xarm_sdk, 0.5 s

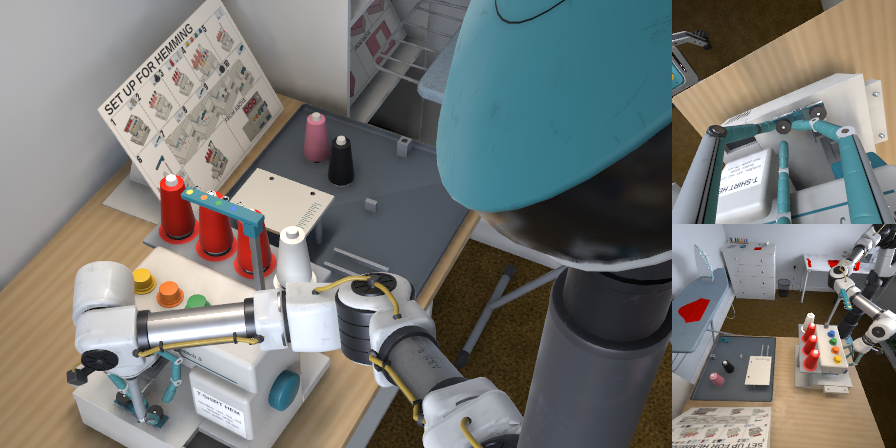R 621 -376 893, -5 -11 -99, 56 -82 6, 29, tips 0 -21 199, 18 10 200, -18 10 200. Base. Camera -46 291 2243, 32 -61 -72, -89 -46 0
arm.set_servo_cartesian([621.0, -376.2, 893.4, 176.4, 5.7, 34.0])
arm.set_gripper_position(141)
arm.move_thumb(0.0, -20.9, 199.5)
arm.move_index(18.4, 10.0, 199.7)
arm.move_middle(-18.3, 10.1, 199.8)
base.move(0.0, 0.0, 0.0)

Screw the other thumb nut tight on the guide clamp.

arm.set_servo_cartesian([620.7, -376.9, 893.4, 183.6, 5.7, 99.0])
arm.set_gripper_position(142)
arm.move_thumb(0.0, -20.4, 199.1)
arm.move_index(18.2, 10.1, 199.7)
arm.move_middle(-18.5, 10.3, 199.9)
base.move(-0.1, -0.1, 0.0)
